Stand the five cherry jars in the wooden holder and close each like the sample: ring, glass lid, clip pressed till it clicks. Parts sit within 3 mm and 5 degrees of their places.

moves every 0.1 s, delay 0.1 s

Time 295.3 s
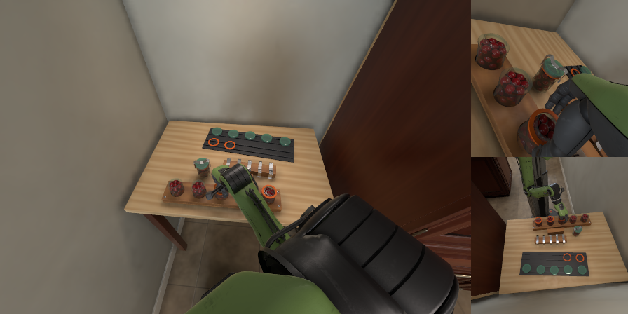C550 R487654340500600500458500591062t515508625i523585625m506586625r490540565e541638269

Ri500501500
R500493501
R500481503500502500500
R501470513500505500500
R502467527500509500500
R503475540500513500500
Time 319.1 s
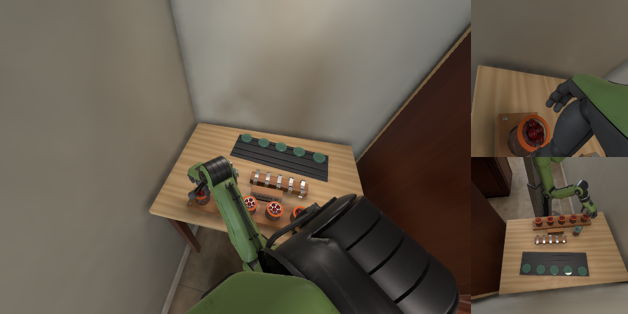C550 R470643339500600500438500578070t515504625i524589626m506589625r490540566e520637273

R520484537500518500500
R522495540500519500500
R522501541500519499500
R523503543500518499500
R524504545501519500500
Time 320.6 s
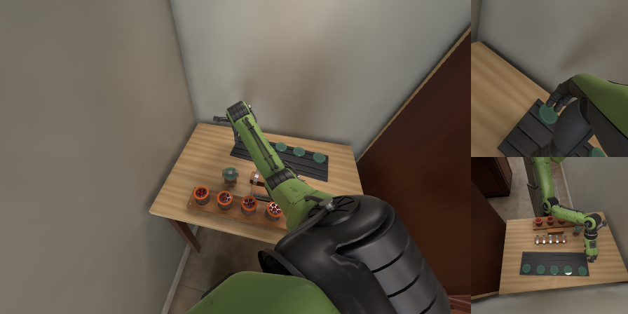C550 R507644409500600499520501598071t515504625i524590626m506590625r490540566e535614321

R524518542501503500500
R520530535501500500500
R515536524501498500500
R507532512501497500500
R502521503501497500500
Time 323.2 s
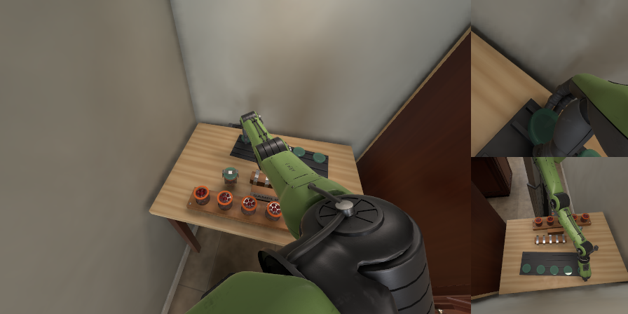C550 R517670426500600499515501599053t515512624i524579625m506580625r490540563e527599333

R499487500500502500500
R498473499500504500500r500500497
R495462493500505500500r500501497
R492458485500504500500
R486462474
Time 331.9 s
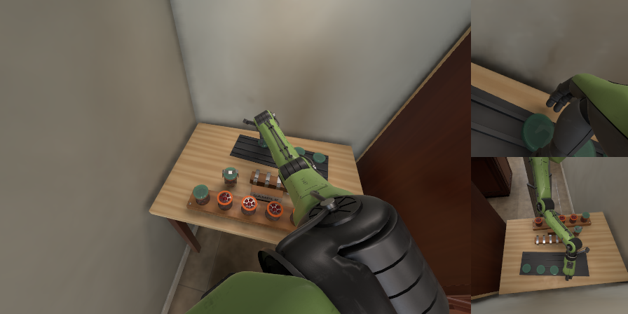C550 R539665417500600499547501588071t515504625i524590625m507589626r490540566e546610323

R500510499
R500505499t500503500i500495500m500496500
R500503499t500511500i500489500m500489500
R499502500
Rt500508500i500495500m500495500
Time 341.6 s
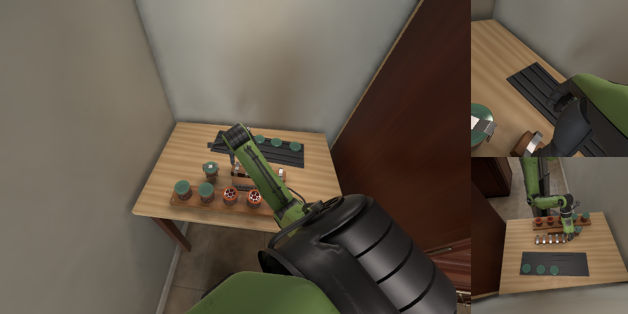C550 R502644378500600499508501600071t515503624i524590625m507590625r490540566e544627303

R533508545501517500500
R533508545500516500500
R533508545500514499500
R533509545501512499500
R533509544501510500500
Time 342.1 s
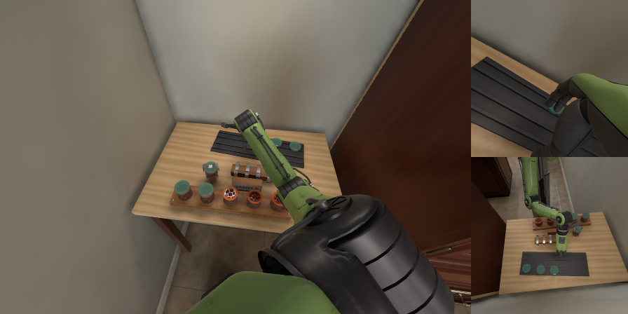C550 R518649402500600499535501594071t515503624i524590625m507590625r490540566e546618316

R533510543501508500500
R532514542
R529519539
R521522527
R512521514501498500500
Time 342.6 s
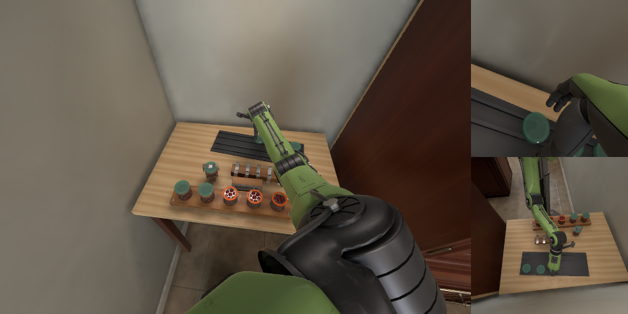C550 R533657422500600499542501591071t515503624i524590625m507590625r490540566e542606327

R504513504
hold
hold
hold
R499504502500498500500
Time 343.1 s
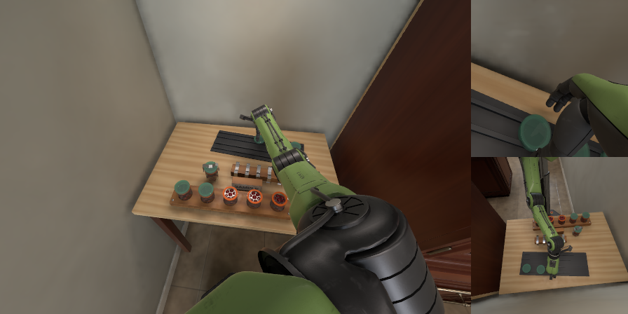C550 R534661423500600500540500592071t515503624i524590625m507590625r490540566e541606328

R498507503500497500500
R498511503500497500500
R499513501500497500500
R500515500500497500500
R500514499500498500500
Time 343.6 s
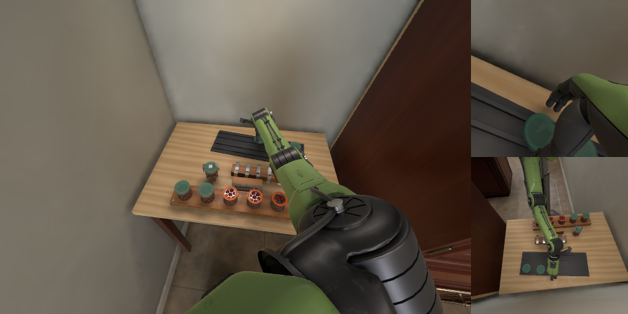C550 R534666424500600500536500593071t515503624i524590625m507590625r490540566e539605329

R499510499500498500500
R499505500t500504500i500495500m500496500
R500502500t500512500i500489500m500489500
R500501500t500505500i500497500m500498500
Ri500498500m500498500
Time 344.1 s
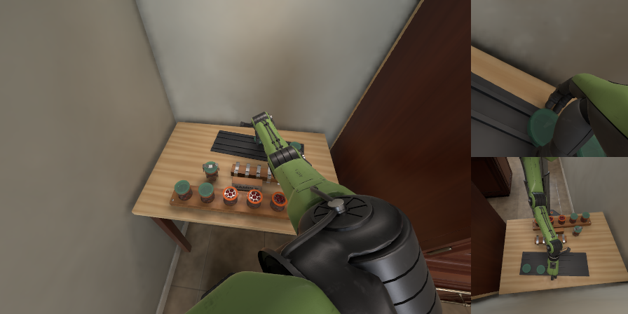C550 R534670424500600500534500594056t515511625i524582625m507583625r490540566e538604329

Rt500499500i500499500m500499500
Rt500506500i499495500m500494499r500500499
Rt500512499i499493500m500492499r500500497
Rt500499500i500497500m500499500r500500501
Rt500504500m500498500r500500501
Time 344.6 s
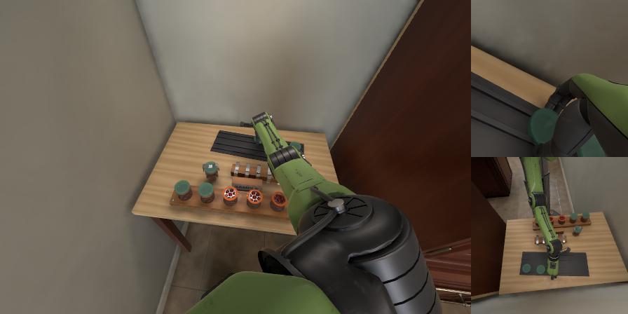C550 R534670424500600500534500594054t515512624i524580625m507581625r490540564e538604329

R500498499t501510499i500496499m500495499r500500499
R499487498500502500500t501516498i499494499m499493498r500500497
R497474496500505500500
R492463488500506500500t501515499i499492500m500492499r500500497
R486460477500505500500r500500497
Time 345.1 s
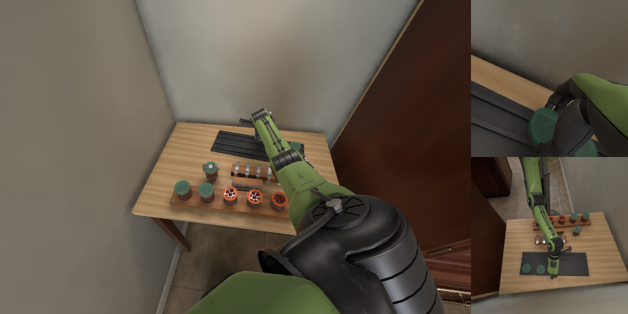C550 R532660422500600500539500592052t515513624i523580625m506581625r490540562e541607326

R480467466t500515498
R475476459499500500500r500501497
R472485456499496500500
R471489455499493500500
R470492454499491500500r500501498
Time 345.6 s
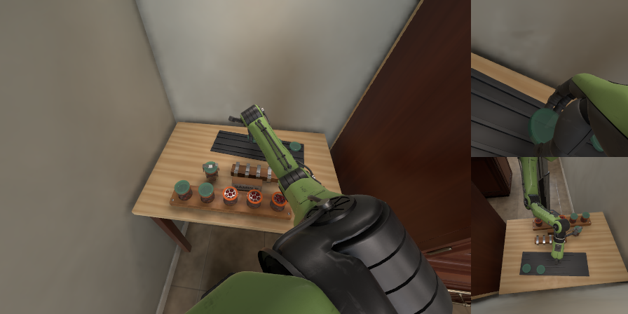C550 R520648402500600500537500593052t515513624i524579626m506580625r490541558e547618315

R470491453499489500500
R470491453499486500500
R470492454499485500500r500501499
R470492454499484500500
R469492454499482500500
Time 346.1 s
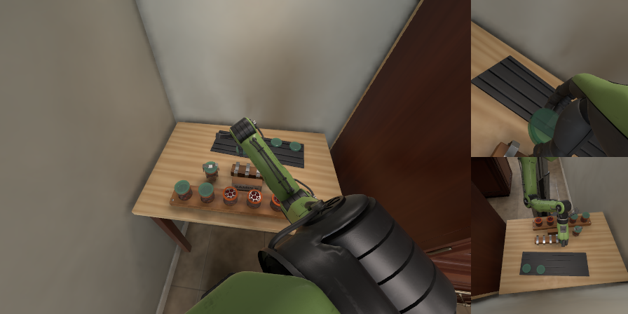C550 R506644378501600500514500599052t515513624i524579626m506580625r490543556e547626303

R470491455500481500500
R471491456500481500500
R472492457499481500500
R473493459499481500500
R474494461499481500500
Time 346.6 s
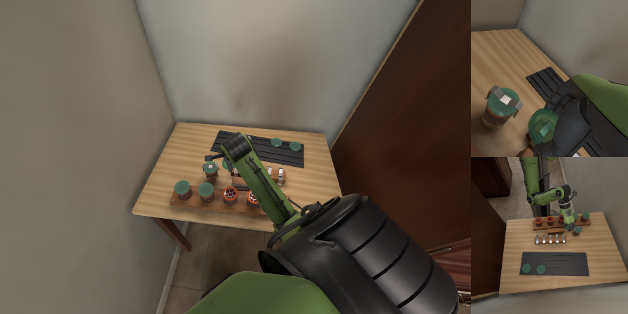C550 R492639356501600500480500598052t515513624i524579626m506580625r490543556e540633290

R475495462500481501500
R476499464500481501500
R478504466499482500500
R484511475499487500500
R490515485499492500500
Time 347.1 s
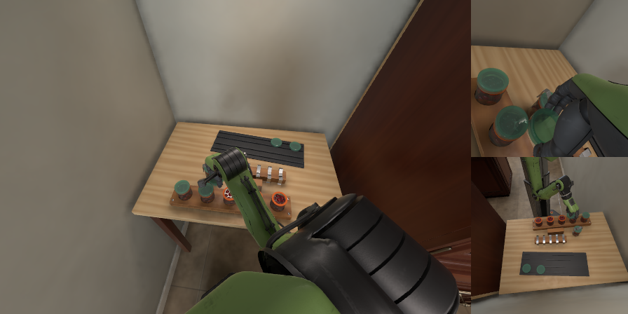C550 R482640339500600500451500587052t515513624i524579626m506580625r490543556e530638275

R496512493500496500500
hold
hold
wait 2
B500500499
B495500489
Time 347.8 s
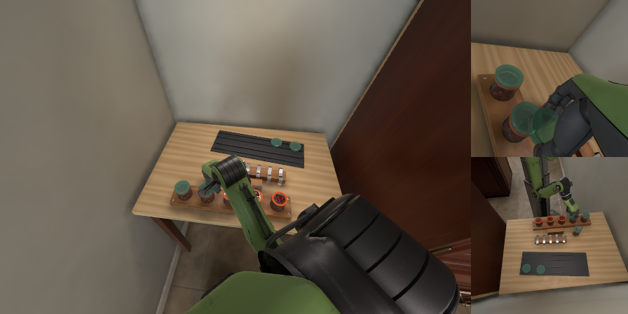C550 R480643337500600500448500585052t515513624i524579626m506580625r490543556e530638271

B489500473
B484501458
B484501457
B490500472
hold
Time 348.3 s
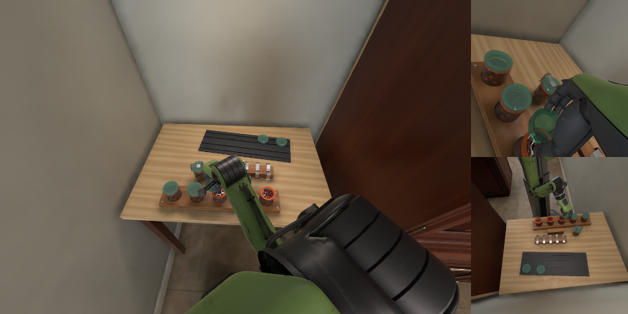C550 R480643337500600500448500586052t515513624i524579626m506580625r490543556e530638272

R496501502
hold
hold
hold
hold
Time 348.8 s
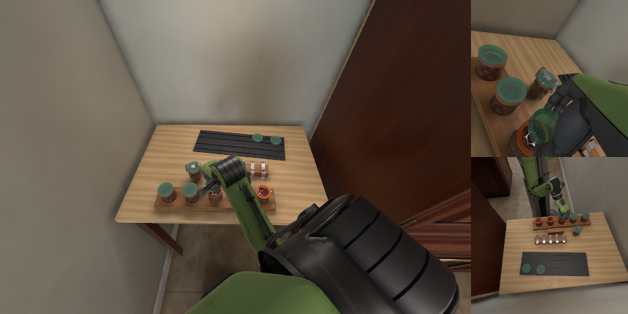C550 R480643337500600500448500585052t515513624i524579626m506580625r490543556e530638271

hold
R498509501
R499516501500499500500
R500513499
hold
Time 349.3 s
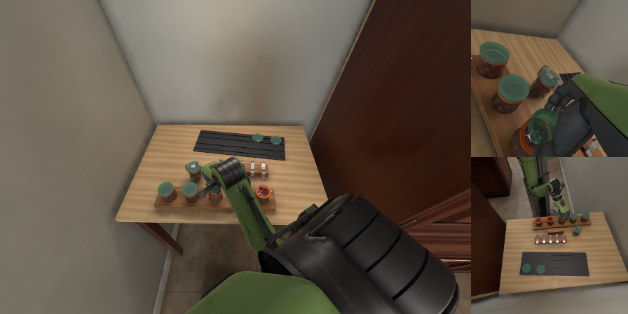C550 R480647337501600500448501585052t515513624i524579626m506580625r490543556e531638269

R499500500
hold
hold
hold
hold
R500499500
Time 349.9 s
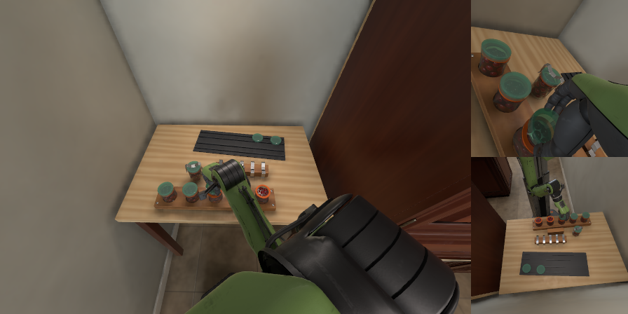C550 R480647337500600500447500585052t515513624i524579626m506580625r490543556e531639269

hold
R500499500t502515499
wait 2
R501502499
R502505498
R502507498
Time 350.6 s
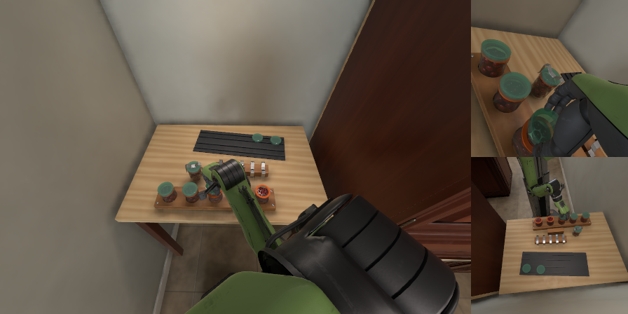C550 R480648337500600500447500585052t516513625i524579626m506580625r490543556e532639268

R501507499
R500506500
R500506500
R500506500t500515498
R500505500
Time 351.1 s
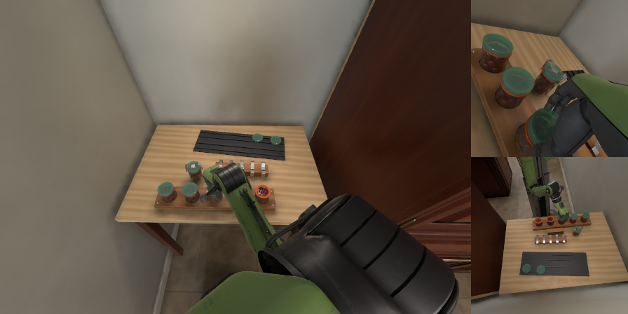C550 R481651336501600500447500585052t516513625i524579626m506580625r490543556e533639266

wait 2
Rt500511499i500494499m500494499
Rt500504500i500498500m500498500
Rt500499500i500501500m500501500
Rt500498500i500502500m500502500
Rt500497500i500503500m500503500
Rt500496500i500504500m500504500
Ri500505500m500504500r500498504
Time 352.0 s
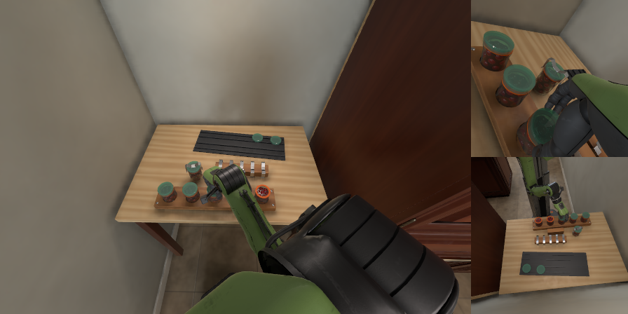C550 R481652337500600500447500585059t515509625i524583626m507584626r490543556e533639266

Rr500497506
R500498500t500497500i500505500m500504500r500497507
R500486501500501500500t500497500m500504500r500499506
R502474504500502500500
R508474516500508500500
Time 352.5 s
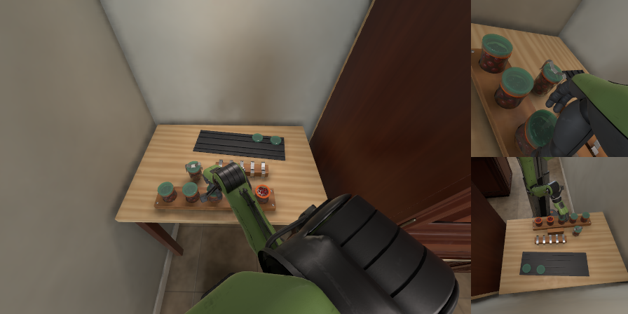C550 R481647337500600500449500586069t515505625i524589626m507589625r490540565e532638269

R516481529500515500500
R522492538500519500500
R524500542500520500500
R525506543500520500500r500500501
R525508544500520500500
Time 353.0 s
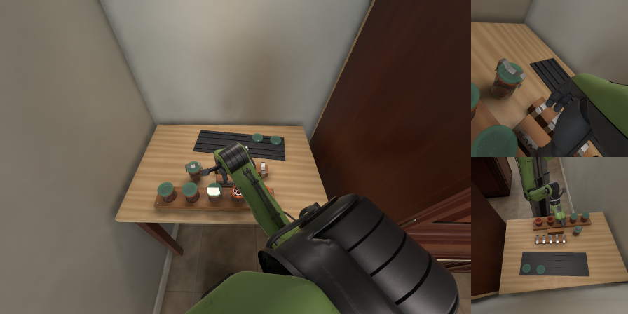C550 R491643355500600499478501597070t515504625i524589626m507590625r490540566e540634287

R526508546501520500500
R528508548501519500500
R529509549501519499500
R530509549500518499500
R529508549500516500500
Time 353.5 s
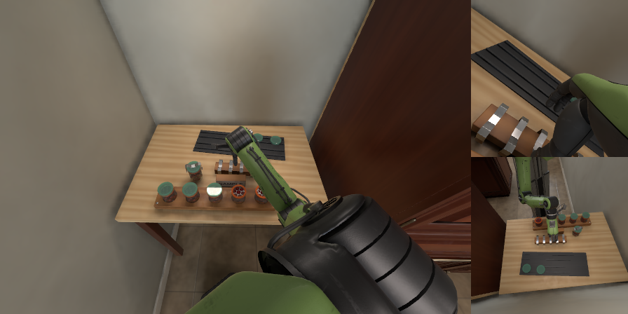C550 R505648380500600499512501599070t515504625i524589626m507590625r490540566e546627302

R529508549501515500500
R529509549501513500500
R530509549501511500500
R529509549501509500500
R529509549501506500500
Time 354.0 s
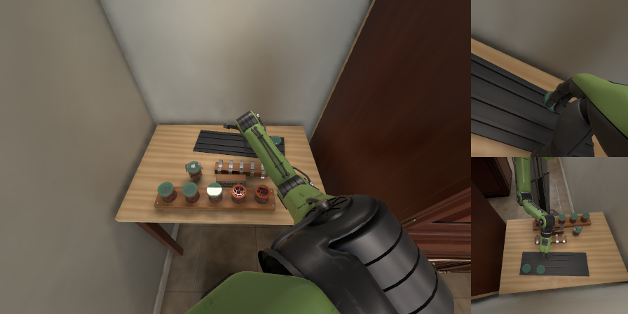C550 R520653405500600499534501594070t515504625i524589626m507590625r490540566e544617317

R528510548500503499500
R527511545
R521513534501499500500
R513515522501497500500
R506510510
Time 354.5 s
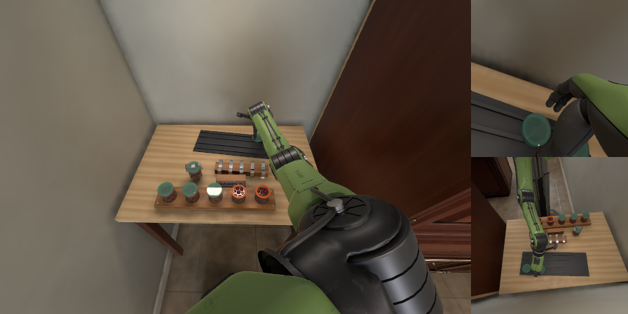C550 R531659425500600499536501593070t515504625i524589626m507590625r490540566e538603330

hold
hold
R500500499
hold
R499501500
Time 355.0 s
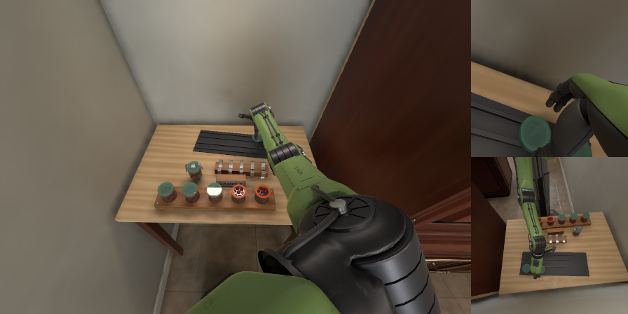C550 R532660426500600500535500594070t515504625i524589626m507590625r490540566e538602331

R499501500
hold
hold
R499503501500499500500
R498507502500498500500
R498511502500497500500
